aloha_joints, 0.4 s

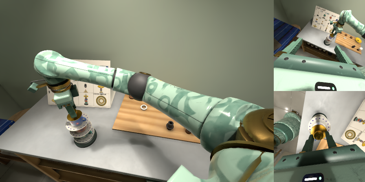R joints 80 9 -62 68 114 -134 -154, 561 -59 210, -1 1 -100, 97 -26 -1, 40. L joints 20 80 33 139 -105 85 -5, 386 278 469, 70 -48 -53, -56 -83 1, 110. Torso joints 333. Base. Head -39 40. Camera 134 -53 599, 59 -48 -64, -63 -78 0
[0.340, 1.388, 0.569, 2.426, -1.825, 1.485, -0.084, 1.00, 1.401, 0.153, -1.090, 1.185, 1.997, -2.331, -2.688, 0.36, 0.333, 0.000, 0.000, 0.000, -0.682, 0.699]

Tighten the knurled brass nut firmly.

[0.341, 1.390, 0.567, 2.426, -1.824, 1.482, -0.083, 1.00, 1.402, 0.151, -1.094, 1.189, 1.993, -2.332, -2.684, 0.00, 0.333, 0.000, 0.000, 0.000, -0.681, 0.699]
